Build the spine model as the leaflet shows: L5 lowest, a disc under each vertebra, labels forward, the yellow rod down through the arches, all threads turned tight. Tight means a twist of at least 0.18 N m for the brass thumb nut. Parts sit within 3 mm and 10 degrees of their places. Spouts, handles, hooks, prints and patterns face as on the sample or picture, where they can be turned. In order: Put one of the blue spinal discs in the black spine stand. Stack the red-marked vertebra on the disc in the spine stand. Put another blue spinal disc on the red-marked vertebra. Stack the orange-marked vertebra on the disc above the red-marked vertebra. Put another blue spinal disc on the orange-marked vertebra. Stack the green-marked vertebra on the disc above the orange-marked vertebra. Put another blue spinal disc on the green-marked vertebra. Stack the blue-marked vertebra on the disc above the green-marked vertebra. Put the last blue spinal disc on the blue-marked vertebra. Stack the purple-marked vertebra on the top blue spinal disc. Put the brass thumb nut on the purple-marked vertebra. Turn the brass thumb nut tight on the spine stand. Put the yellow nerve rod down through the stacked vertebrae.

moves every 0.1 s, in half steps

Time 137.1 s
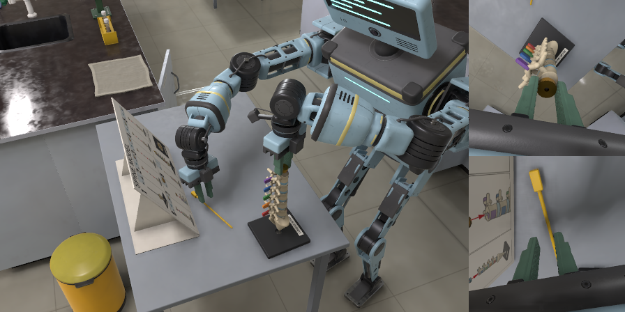C543 R474755474514598485575500567022e503689549 L526700449500600500574500567024e599663431

L503506497498606501500
L503506497498606501500
L503506497498606501500
L502506496498604501500
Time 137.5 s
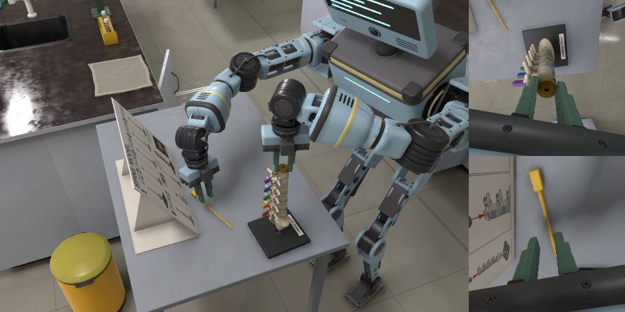C543 R474755474514598485575500567022e503689549 L526700449501600500600499494024e598665430

L502506496500606503500
L502506496500606503500e506500495
L500506497500606503500e509486498
L500506497500606503500
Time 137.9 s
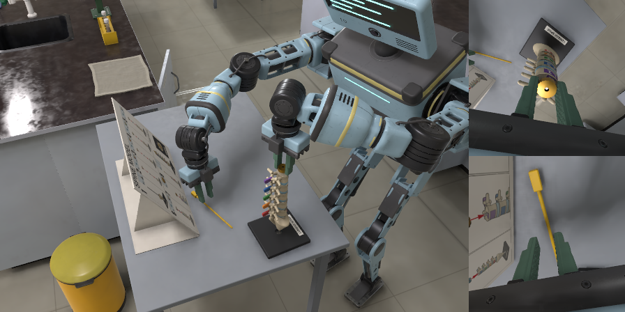C543 R474755474514598485575500567022e503689550 L526700449501600500565499424024e598664431

L500506497500606503500
L500506497500606503500
L500506497500582503500
L500506497500540503500
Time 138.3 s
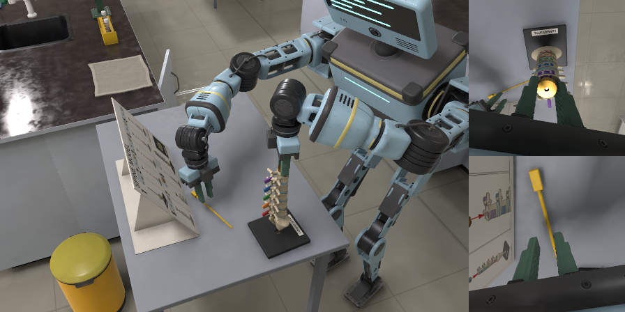C543 R474755474514598485575500567022e503689549 L526700449501600499506499400024e598666430

hold
hold
L500506497501500502515
hold
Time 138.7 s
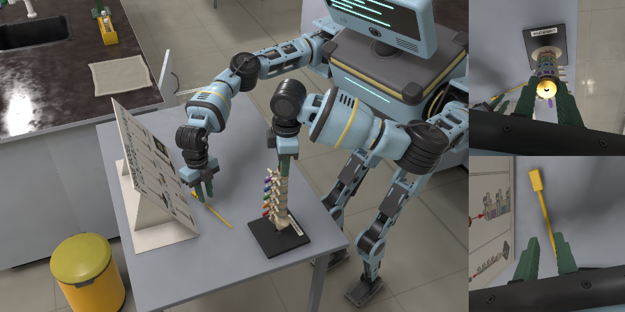C543 R474755474514598485575500567022e503689549 L526700448501600500504500400033e598666430

hold
hold
L498498501501492502500
L498498501500456500500
